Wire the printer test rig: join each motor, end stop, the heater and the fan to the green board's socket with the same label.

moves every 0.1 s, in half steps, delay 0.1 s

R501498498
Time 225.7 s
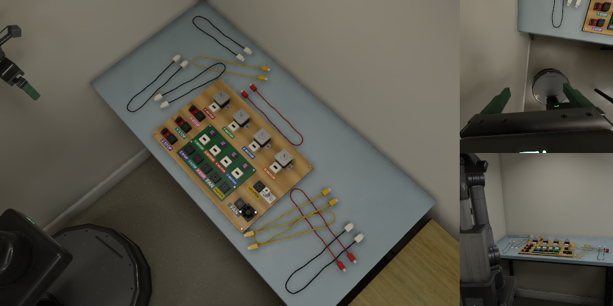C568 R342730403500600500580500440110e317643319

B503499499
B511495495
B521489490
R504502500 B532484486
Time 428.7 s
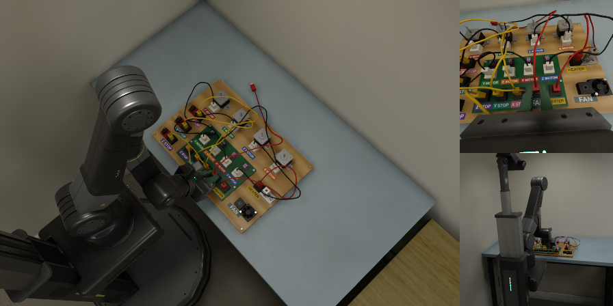C568 R470794354551574543565500424013e443660348

R514492509
R515490512
R513492511
R508494507
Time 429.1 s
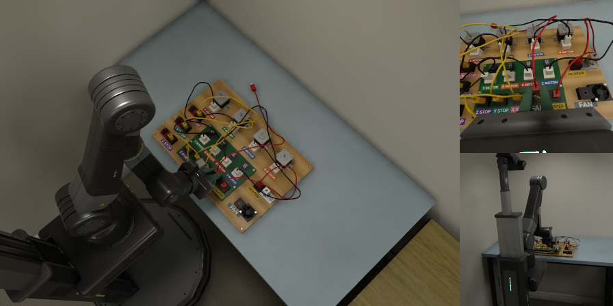C568 R472792356551574543565500424013e440658347

R502498501
R498510499
R497520497
R498516499
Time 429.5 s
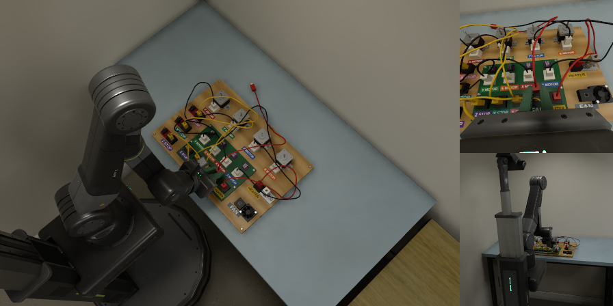C568 R473793356551574543565500424013e441659347

R496506499
R489500494
R484498490
R481498487
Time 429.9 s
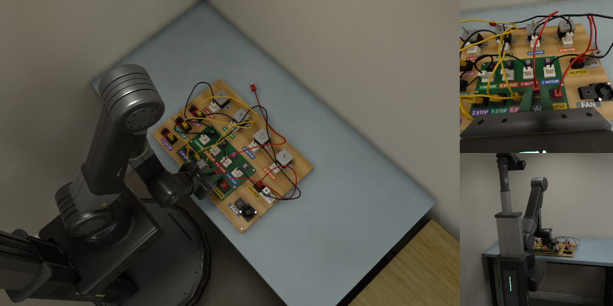C568 R472795355551574543565500424013e444661349

R481500487
R491496495
R499492502
R501492503
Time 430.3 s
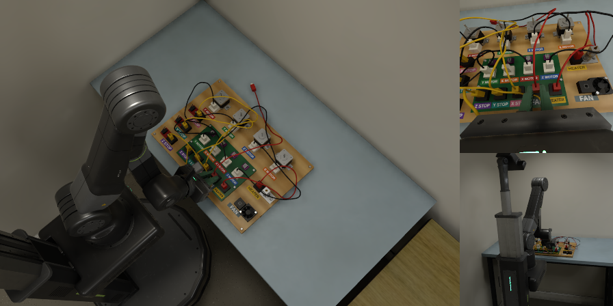C568 R469794354551574543565500424013e445662348

hold
hold
hold
R500504500501500498500
R500508500
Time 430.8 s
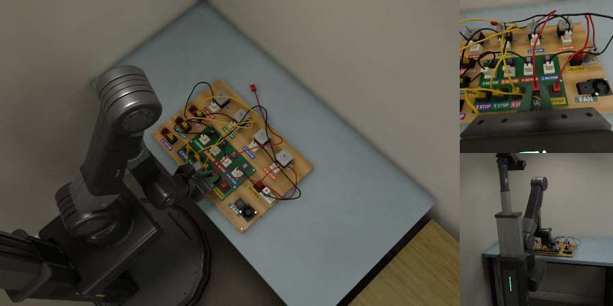C568 R470794354551574543565500424013e443660348

R498510499
R498508499
R498510499
R500514500
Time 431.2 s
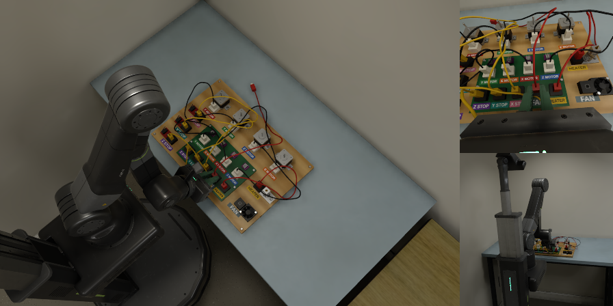C568 R469796354552574544565500424013e446663350

R500518500
R500522500499500502500
R500520500
hold
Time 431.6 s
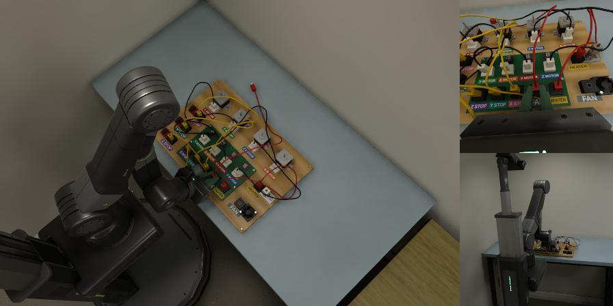C568 R469797354552572545565500424013e451667351

hold
R500506500
R500500500
R500498500
hold
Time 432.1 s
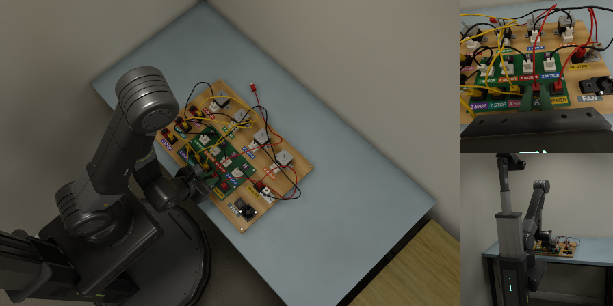C568 R469797354552573544565500424013e450666351

hold
R500498500500500500514
hold
hold
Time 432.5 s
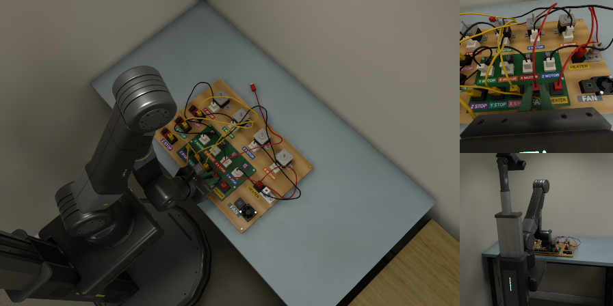C568 R469797354551574544565500424013e449665351

hold
hold
hold
R501488503501498496500
R505468508503498491500
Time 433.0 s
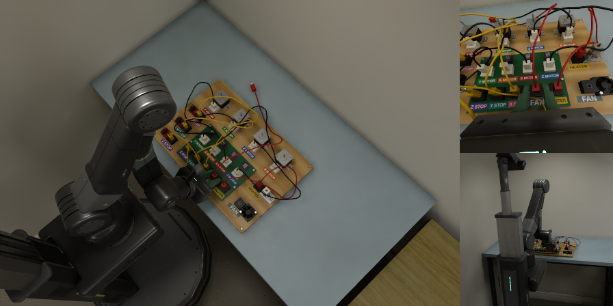C568 R470797354551574544565500424027e449665350

R516452521507500488500
R531444539510502489500
R545446557513512498500
R552454572517528513500
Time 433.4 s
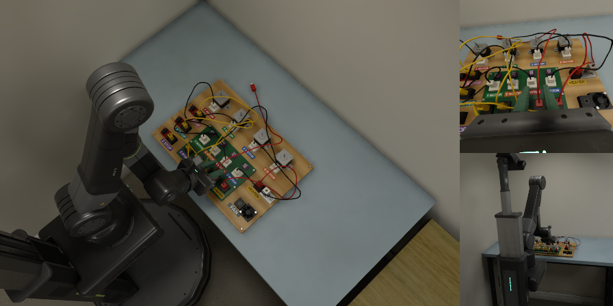C568 R475787360557567548564500423027e440658348

R555464584521538525500
R555472588523540530500
R553480588524538532500
R549484586526536535500
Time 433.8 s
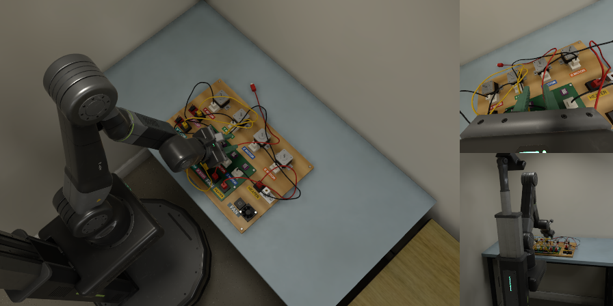C568 R487780378557570543539523411027e424651349

R546490583525536537500
R543494582525534537500
R537496580524532539500
R533498578524530541500
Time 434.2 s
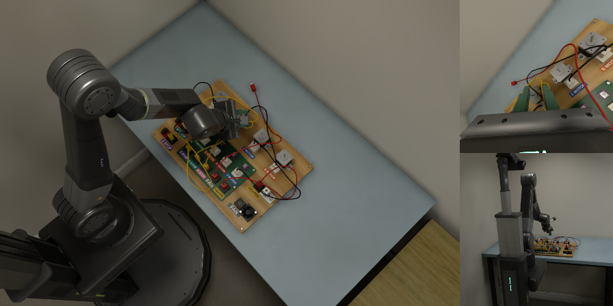C568 R497778396547577542505546411027e424652353

R530500575524530541500
R525502571523528542500
R523504566522526544500
R520506563520524544500
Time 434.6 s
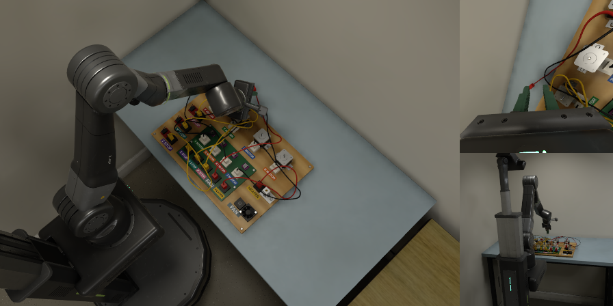C568 R503779413532582547470556423027e431657358

R515508557520524545500
R510510553519522547500
R506512547518520549500
R502512541518518549500
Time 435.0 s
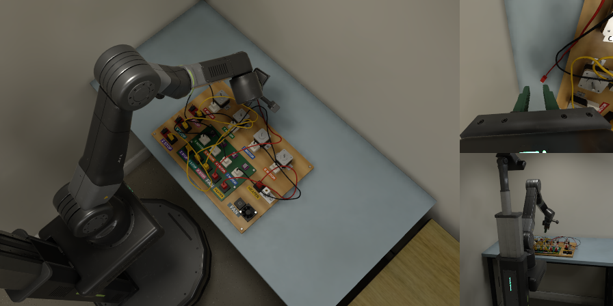C568 R507781425511583555438549438027e440664363

R500514536516516550500
R498516529515514552500
R493518525513514552500
R491520520513512552500
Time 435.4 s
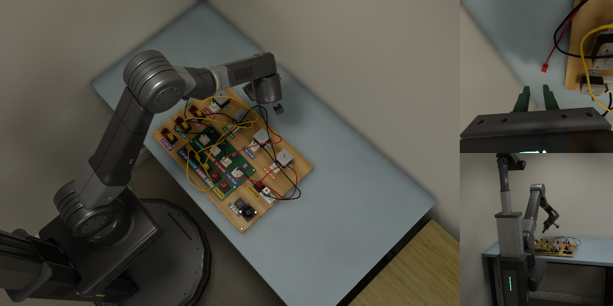C568 R507785433487576564416526452027e451674365

R488530515509508544500
R490548509504502531500
R489552507500500517500
R493542502497500508500
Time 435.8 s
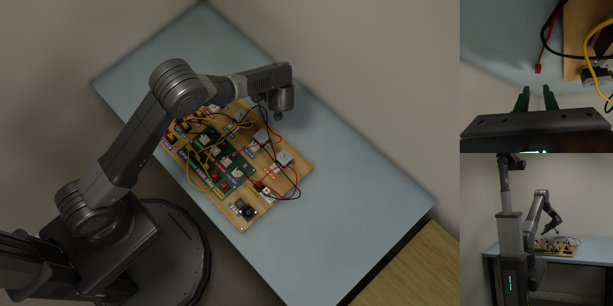C568 R505793436469567568410503457027e461686368

R494526498
R496510499500500500500
hold
hold
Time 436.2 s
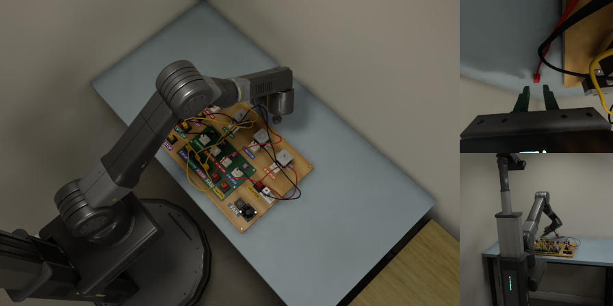C568 R504798436468567567410500457027e463690370

R496506499500514500500
R496512499497528501500
R495516502498520499500
R496520505
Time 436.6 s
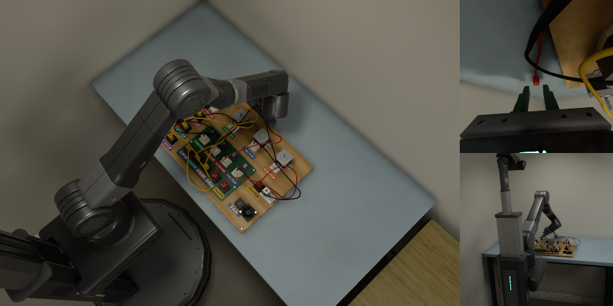C568 R503800436476567570405499468027e462688369

R496522505500502500500
R497516503
hold
hold
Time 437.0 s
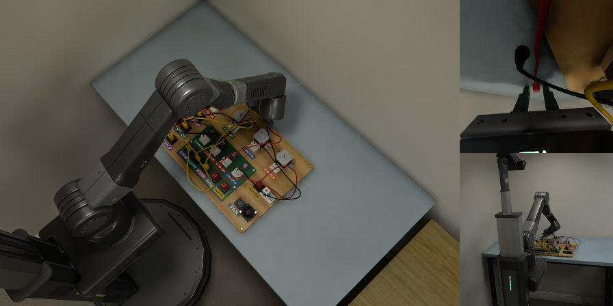C568 R503804437477567570405500469027e463690371

R498498499500500500473
hold
hold
hold
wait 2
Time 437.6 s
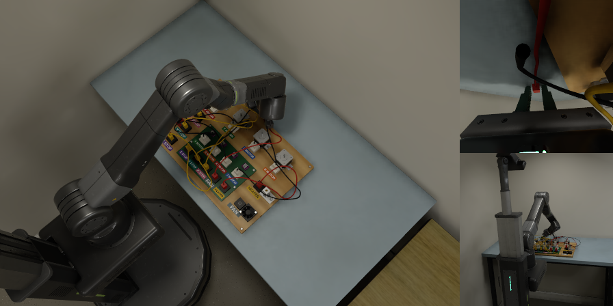C568 R503804437477567570405500469014e463691371

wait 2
R502478494501500498500
R505456491505500493500
R510446484509494480500
R515446478514486467500
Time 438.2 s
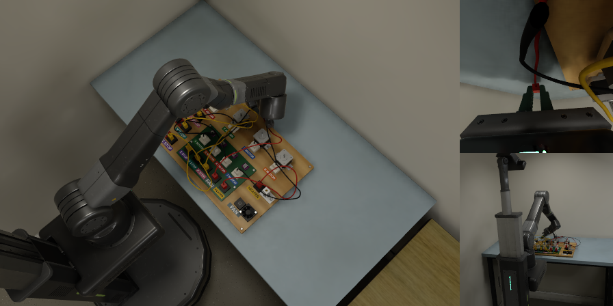C568 R504800436479567571405502469013e462687369

R519442466515480459500
R521436454515480452500
R521434444513482447500
R520436435511482447500
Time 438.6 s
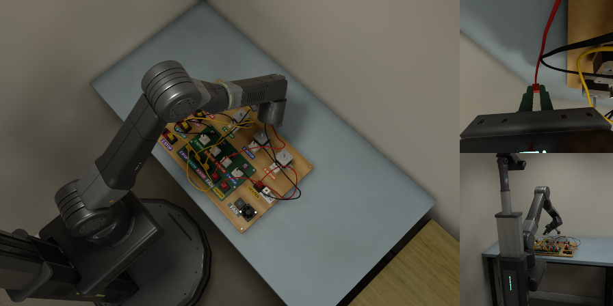C568 R508787430489564576415533460013e458678361

R517438425507484447500
R513442417503486446500
R506446408501486445500
R499452404497488444500
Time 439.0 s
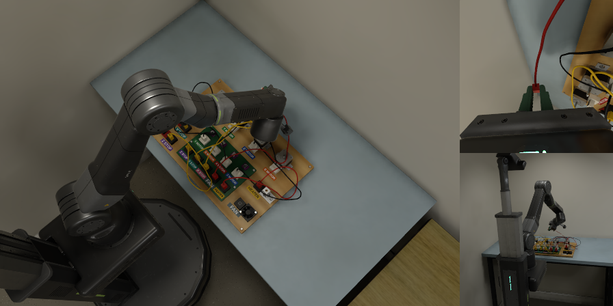C568 R512774414505560580440566454013e451666348

R492458399493488444500
R485464395490490445500
R478472392485490448500
R472480392481492448500
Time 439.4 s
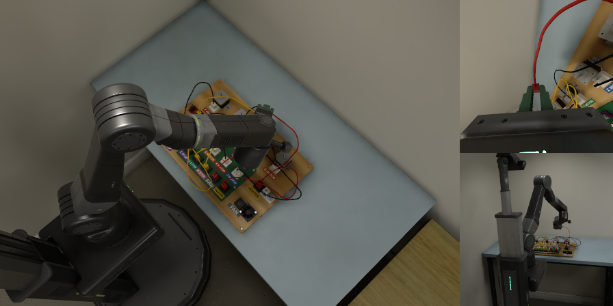C568 R511765392523558579476582447013e441656335

R467490392475492451500
R463500393473492452500
R457512395470490455500
R457524397465490457500
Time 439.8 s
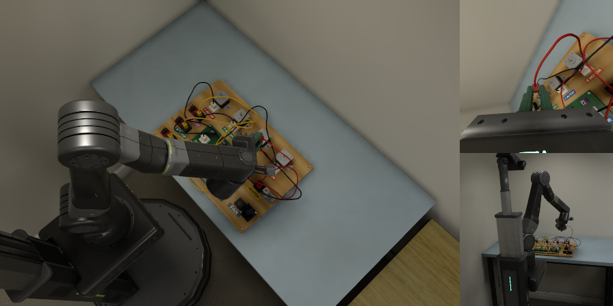C568 R505763368540558571509574434013e429649324

R457536403461488462500
R456546411457486465500
R461556422454482468500
R465562432453478472500
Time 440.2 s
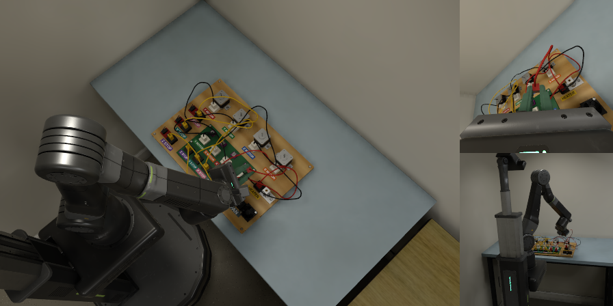C568 R495770346553562558534547419013e425647317

R472566447455472477500
R481566459456470482500
R488556474463470484500
R492544486472476490500
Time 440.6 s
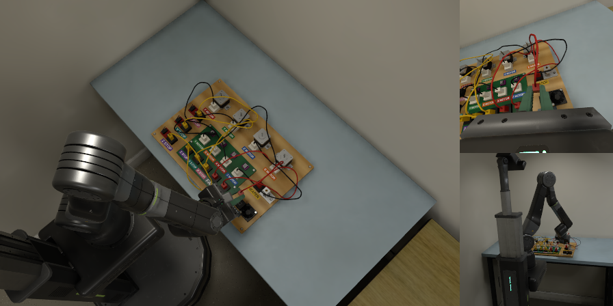C568 R490784334554570547556511418013e434652311

R494536493484486496500
R497532497497496503500
R498520499501500504500
hold
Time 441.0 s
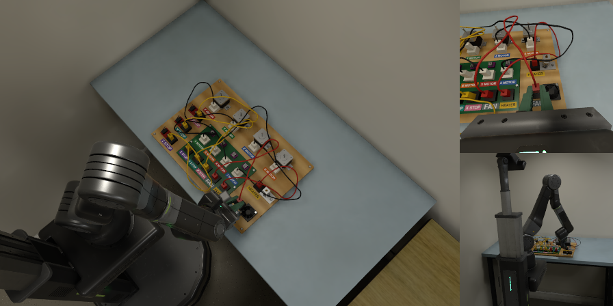C568 R489793332552574544565499424013e442656308

R497498501
hold
hold
hold
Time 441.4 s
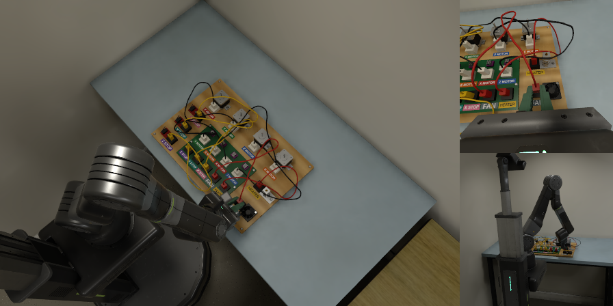C568 R489794331551574544565500424013e443657308

R497502501
R497506503
R499508504
R499508502
R498510499
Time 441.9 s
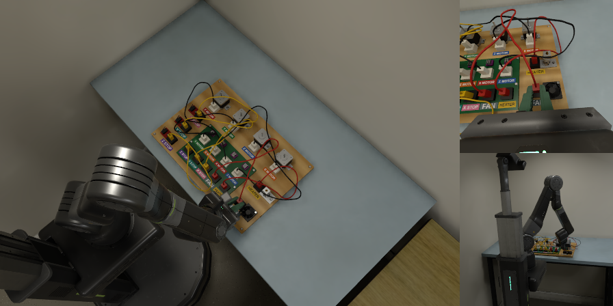C568 R488795332551574544565500424013e445658308

R499514502
R499518502
R499522502
hold
